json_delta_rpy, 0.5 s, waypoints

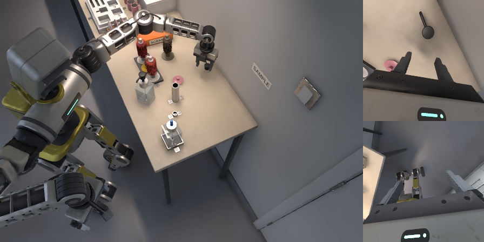R 365 -289 297, 0 0 -100, 0 -100 0, 110. L 468 544 74, -1 0 -100, 99 -11 0, 60. Base. Camera 657 -370 1120, -16 47 -87, 94 33 1

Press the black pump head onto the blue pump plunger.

{"left": {"position": {"x": 3.4, "y": 52.2, "z": -21.8}, "rotation": {"roll": 0.1, "pitch": -0.3, "yaw": 8.1}}, "base": {"forward": -0.1, "left": 0.0, "turn_left": 0.0}}
